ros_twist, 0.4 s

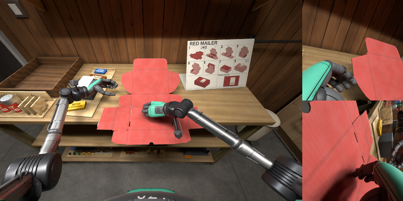R 487 -24 880, 59 -3 -81, 1 100 -3, 96, tips 15 -12 123, 21 101 125, 4 107 125, -12 107 122, -28 104 102. L 600 207 953, 5 -89 -46, -98 5 -20, 50, tips 15 -15 125, 21 -79 126, 4 -79 125, -12 -80 122, -28 -81 109. Base. Head 0 45. Camera 96 0 1402, 68 0 -73, 0 -100 0

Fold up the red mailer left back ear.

right_twist: {linear: {x: 0.000, y: 0.000, z: 0.000}, angular: {x: 0.00, y: 0.00, z: 0.00}}
right_gripper: {position: 0.086}
right_thumb: {thumb_x: 0.000, thumb_y: 0.000, thumb_z: 0.000}
right_index: {index_x: 0.000, index_y: 0.000, index_z: 0.000}
right_middle: {middle_x: 0.000, middle_y: 0.000, middle_z: 0.000}
right_ring: {ring_x: 0.000, ring_y: 0.000, ring_z: 0.000}
right_little: {little_x: 0.000, little_y: 0.000, little_z: 0.000}
left_twist: {linear: {x: -0.003, y: 0.000, z: -0.036}, angular: {x: 0.52, y: -1.05, z: -0.25}}
left_gripper: {position: 0.049}
left_thumb: {thumb_x: 0.000, thumb_y: 0.000, thumb_z: 0.000}
left_index: {index_x: 0.000, index_y: 0.000, index_z: 0.000}
left_middle: {middle_x: 0.000, middle_y: 0.000, middle_z: 0.000}
left_ring: {ring_x: 0.000, ring_y: 0.000, ring_z: 0.000}
left_little: {little_x: 0.000, little_y: 0.000, little_z: 0.000}
cmd_vel: {linear: {x: 0.000, y: 0.000}, angular: {z: 0.000}}
head: {pan: 0.00, tilt: 0.00}
